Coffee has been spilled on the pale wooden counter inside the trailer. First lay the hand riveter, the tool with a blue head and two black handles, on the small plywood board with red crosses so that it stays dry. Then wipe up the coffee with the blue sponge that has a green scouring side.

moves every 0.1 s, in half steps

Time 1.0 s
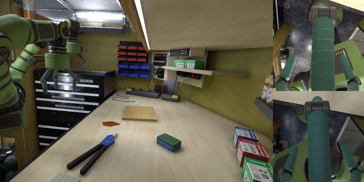C512 R426537397500600500560500420102e420499330 L415521458500600500560500420102e355479489

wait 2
R503500500500502500500
R507502498501504498500
R511502496504508498500e492504491
R515504494505512497500e487506487
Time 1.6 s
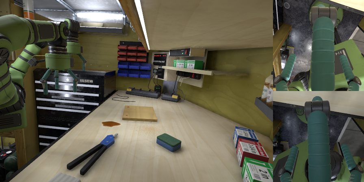C512 R427537397501600501558500419102e420499330 L415521458500600500560500420102e355479489

R522504492508516496500e481508482
R527506488508520496500e480510480
R531508486511524496500e479514476
R536510483512528494500e475518473
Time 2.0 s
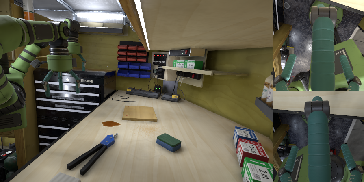C512 R430537396503600505550503414102e417501327 L415521458500600500560500420102e355479490

R542512479515532494500e472522471
R546512477515534494500e473528466
R548514474518536494500e470532467
R551518471519536495500e470536464
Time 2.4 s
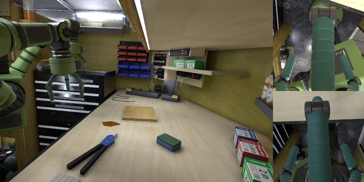C512 R438540392508599513533510406102e413505322 L415521458500600500560500420102e355479490

R553522468519538495500e468540463
R554526466521538496500e471546462
R554530466522538497500e472548465
R554534466525538497500e473558463
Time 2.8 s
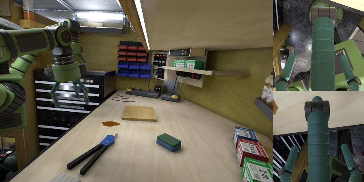C512 R446543387513597522514521403102e408511317 L415521458500600500560500420102e355479490

R553538468524536499500e476560466
R552542470524536499500e479564468
R549546473524534501500e485566473
R547548476524532501500e486568476
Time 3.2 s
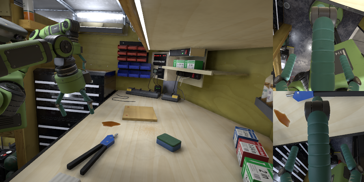C512 R454550382518593532496534406102e405521312 L415521458500600500560500420102e355479490

R545550482524528501500e489568479
R543554488523526503500e492570481
R539554495523524503500e500570487
R536556500522522504500e502566491
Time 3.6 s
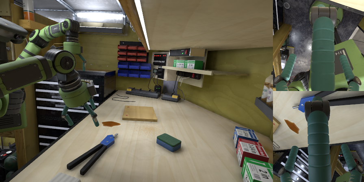C512 R460558380522588542483545413102e404531309 L415521458500600500560500420102e355479490

R533554506520518503500e503566492
R530552511519516505500e507562495
R526548515518514504500e510558497
R524544519518512504500e510552500 Le500500500
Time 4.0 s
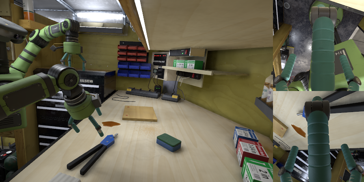C512 R465565382524584549475554420102e405541308 L415521458500600500560500420102e355479490

R520542520515508504500e510548503
R517538521513506503500e509540505
R514532521510506503500e513540505
R512528520509506502500e508530503
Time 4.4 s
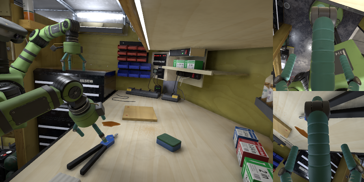C512 R468571385524581554471559425102e406547308 L415521458500600500560500420102e354478490

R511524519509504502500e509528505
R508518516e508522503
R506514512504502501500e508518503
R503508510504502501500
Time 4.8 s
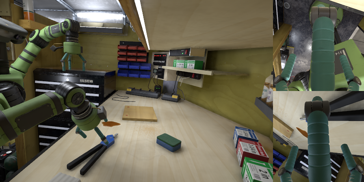C512 R469574387524579556469561427102e408551309 L415521458500600500560500420102e355479490

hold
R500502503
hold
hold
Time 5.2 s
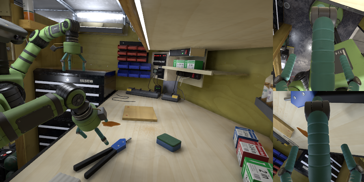C512 R469575388524579557469562428102e408552309 L415521458500600500560500420102e355479489

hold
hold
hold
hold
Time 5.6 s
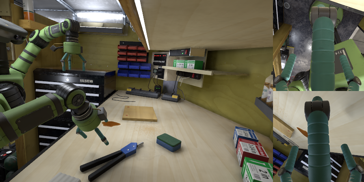C512 R469575388524579557469562428102e408552309 L415521458500600500560500420102e355479489

R512500494500506500494
R525500487497514500488
R549500477496526502500
R566500468495536503493
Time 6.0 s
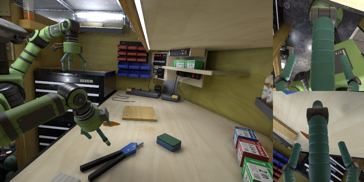C512 R473575386528579554463561430087e408551309 L415521458500600500560500420102e355479489

R579502461495544503500
R583502459495546503497
R572502463496542502500
R556500470496532502500
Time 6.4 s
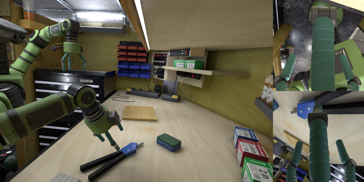C512 R485575380537581544446558439080e412549311 L415521458500600500560500420102e355479489

R535500482497520500500
hold
R508500496
hold
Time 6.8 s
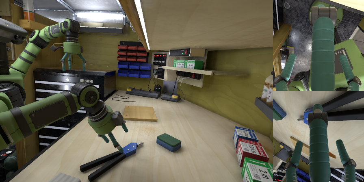C512 R488575378540582541443557441080e414548311 L415521458500600500560500420102e355479489

hold
hold
R503512502
R505528507e505506504
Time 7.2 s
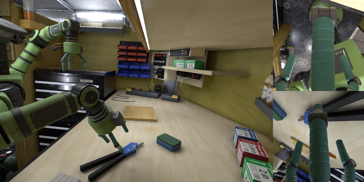C512 R488575378540582541443557442080e414548311 L415521458500600500560500420102e355479489

R511548511500502500500
R515562514
R515562514
R511554511
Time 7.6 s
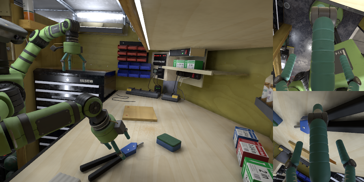C512 R491584380540582541442557442080e415548312 L415521458500600500560500420102e355479489

R507534508
hold
hold
R500502500500500500460
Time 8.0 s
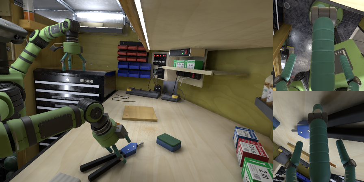C512 R491587381541582541442557442080e416548312 L415521458500600500560500420102e355479489

R500500500500500500460
R500500500500500500460
R500500500500500500460
R500500500500500500460
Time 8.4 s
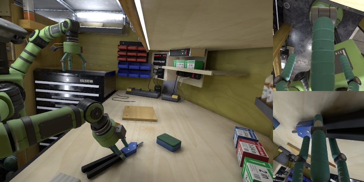C512 R491587381540582540442557442044e416548312 L415521458500600500560500420102e355479489

R500498500500500500460
R500498500500500500460
R500498500500500500460
hold
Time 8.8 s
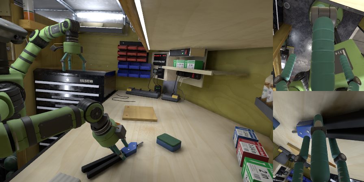C512 R491587381540582540442557442044e416548312 L415521458500600500560500420102e355479489

hold
hold
hold
hold
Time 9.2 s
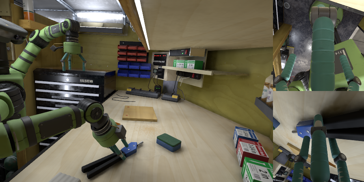C512 R491587381540582540442557442044e416548312 L415521458500600500560500420102e355479489

hold
hold
hold
hold
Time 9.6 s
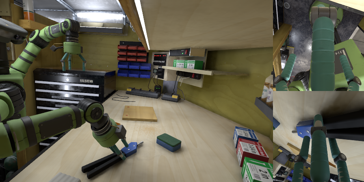C512 R491587381540582540442557442044e416548312 L415521458500600500560500420102e355479489

hold
hold
hold
hold
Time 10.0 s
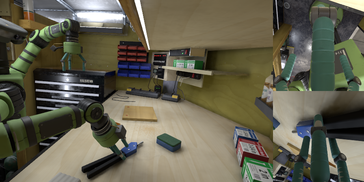C512 R491587381540582540442557442044e416548312 L415521458500600500560500420102e355479489

hold
hold
hold
hold
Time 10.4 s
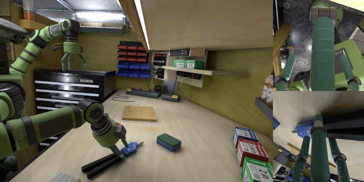C512 R491587381540582540442557442044e416548312 L415521458500600500560500420102e355479489

hold
hold
hold
hold
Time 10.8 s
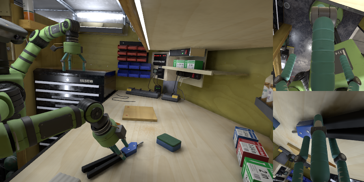C512 R491587381540582540442557442044e416548312 L415521458500600500560500420102e355479489

hold
hold
hold
hold
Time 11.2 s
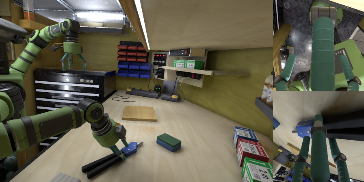C512 R491587381540582540442557442044e416548312 L415521458500600500560500420102e355479489

hold
hold
hold
hold
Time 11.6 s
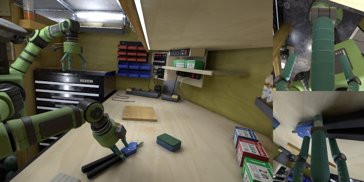C512 R491587381540582540442557442044e416548312 L415521458500600500560500420102e355479489

hold
hold
hold
hold
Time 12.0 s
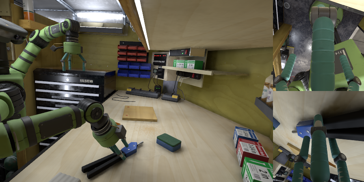C512 R491587381540582540442557442044e416548312 L415521458500600500560500420102e355479489

hold
hold
hold
hold
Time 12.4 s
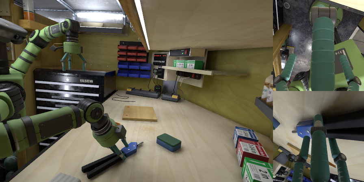C512 R491587381540582540442557442044e416548312 L415521458500600500560500420102e355479489

hold
hold
hold
hold
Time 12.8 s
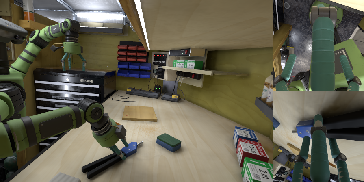C512 R491587381540582540442557442044e416548312 L415521458500600500560500420102e355479489

hold
hold
hold
hold
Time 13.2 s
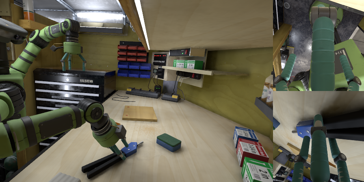C512 R491587381540582540442557442044e416548312 L415521458500600500560500420102e355479489

hold
hold
hold
hold
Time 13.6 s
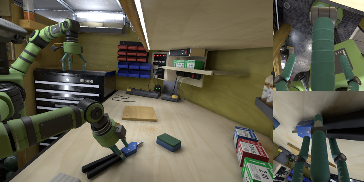C512 R491587381540582540442557442044e416548312 L415521458500600500560500420102e355479489

hold
hold
hold
hold
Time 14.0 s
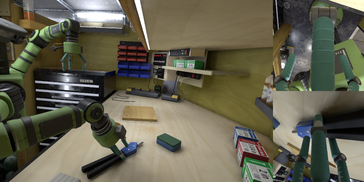C512 R491587381540582540442557442044e416548312 L415521458500600500560500420102e355479489

hold
hold
R500486503 L489496511
R501468506 L477490526
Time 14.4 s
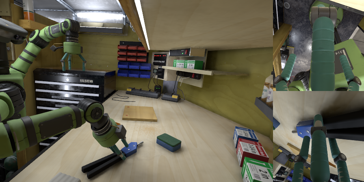C512 R491587381540582540442557442044e416548312 L415520459500600500560500420102e354479490

R504438518500498500500 L457482548
R504416534 L438474566e439492549
R508414565 L437474567e437492547
R513428594 L446478556
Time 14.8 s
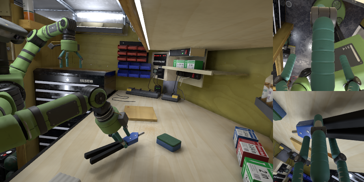C512 R492576386540582541442557442044e420546314 L407517467500600500560500420102e347478496

R519454619501498498500 L467488535
R525476634 L485494519
R524492641500496500500
R523496645
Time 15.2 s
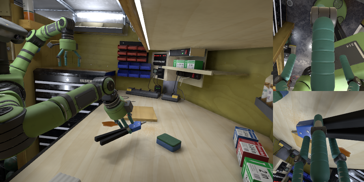C512 R496572403540582541443557441044e435542324 L404516471500600500560500420102e343478499

R522496647e592474600
R521494648501496498500e586472608
R522496647e576472610
R523496645
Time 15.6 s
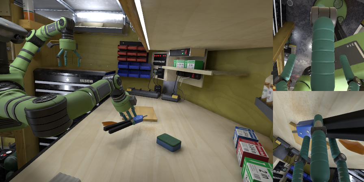C512 R500572428539582542444557440044e449538339 L404516471500600500560500420102e343478499

R523498645501498498500 L498500499
R523496645501498498500
R522496647501496498500
R522496647
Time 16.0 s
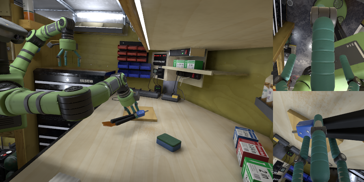C512 R504572450538582542445557439044e458535358 L404516471500600500560500420102e343478499

R522496647
R523496645501498498500
R523496645
R523496645501496498500
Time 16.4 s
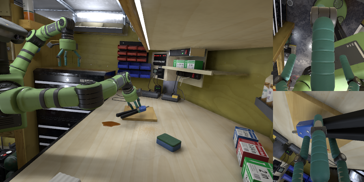C512 R508572472538582543445557439044e461534380 L404516471500600500560500420102e343478499

R523496645
R524498644501496498500
R522508634
R520522617501498498500
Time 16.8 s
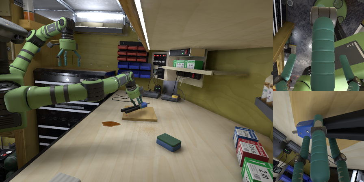C512 R511573494537582543446557438044e457535406 L404516471500600500560500420102e343478499

R513532587
R511534554
R506524525
hold
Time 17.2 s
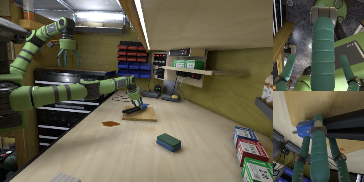C512 R513579503537582544447557438044e449538422 L404516471500600500560500420102e343478499

hold
hold
hold
hold
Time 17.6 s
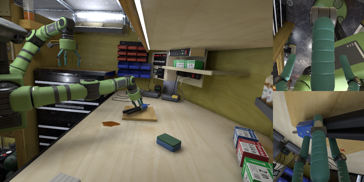C512 R513579503537582544447557438044e449538423 L404516471500600500560500420102e343478499

hold
R498496499
L497498498
hold
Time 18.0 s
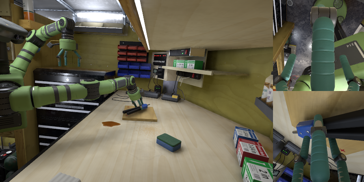C512 R513579503537582544447557438044e449538423 L404516471500600500560500420102e343478499

hold
hold
hold
hold
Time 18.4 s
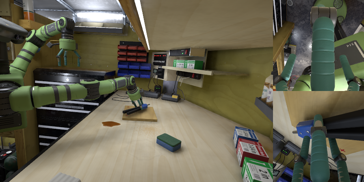C512 R513579503537582544447557438044e449538423 L404516471500600500560500420102e343478499

hold
hold
hold
hold
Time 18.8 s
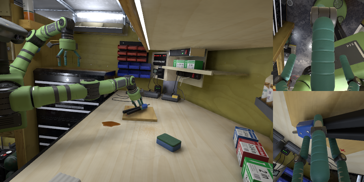C512 R513579503537582544447557438044e449538423 L404516471500600500560500420102e343478499

hold
hold
hold
L498500499
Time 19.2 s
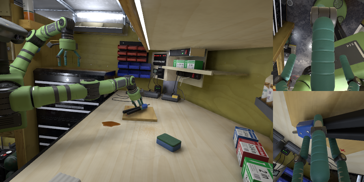C512 R513579503537582544447557438044e449538423 L404516471500600500560500420102e343478499

hold
hold
hold
hold
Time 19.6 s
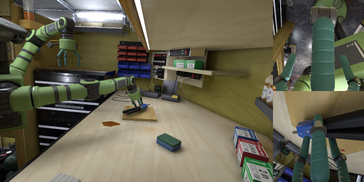C512 R513579503537582544447557438044e449538423 L404516471500600500560500420102e343478499

hold
hold
hold
hold
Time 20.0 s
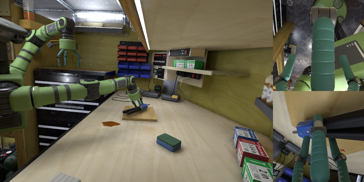C512 R513579503537582544447557438044e449538423 L404516471500600500560500420102e343478499

hold
hold
hold
hold
